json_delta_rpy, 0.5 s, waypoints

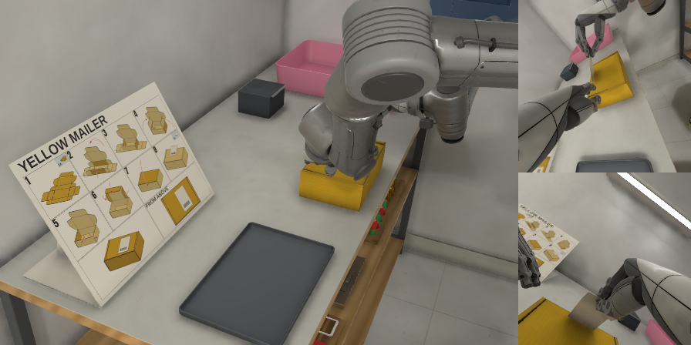R 583 -160 950, 64 2 -77, 77 -6 64, 0, tips 17 42 134, 25 54 136, 7 55 133, -11 49 130. L 571 78 883, -1 3 -100, -30 95 3, 39, tips 30 -105 101, 29 -155 104, 5 -165 110, -19 -157 105. Base. Camera 354 1014 1512, 31 -80 -52, -93 -37 2

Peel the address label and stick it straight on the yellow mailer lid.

{"right": {"position": {"x": -33.7, "y": 1.6, "z": -58.4}, "rotation": {"roll": 0.1, "pitch": 0.0, "yaw": 0.1}, "thumb": {"thumb_x": -2.0, "thumb_y": 14.0, "thumb_z": -5.0}, "index": {"index_x": -0.8, "index_y": -3.3, "index_z": -1.5}, "middle": {"middle_x": -0.6, "middle_y": -5.4, "middle_z": -2.9}, "ring": {"ring_x": 0.0, "ring_y": -0.2, "ring_z": -0.1}}, "left": {"position": {"x": 21.6, "y": -100.5, "z": -20.5}, "rotation": {"roll": -1.6, "pitch": -0.4, "yaw": -9.1}, "thumb": {"thumb_x": 0.2, "thumb_y": 0.1, "thumb_z": 0.1}, "index": {"index_x": 0.1, "index_y": 0.6, "index_z": 0.9}, "middle": {"middle_x": 0.1, "middle_y": 0.0, "middle_z": 0.4}, "ring": {"ring_x": 0.0, "ring_y": 0.1, "ring_z": 0.1}}, "base": {"forward": 0.0, "left": -0.1, "turn_left": 0.0}}
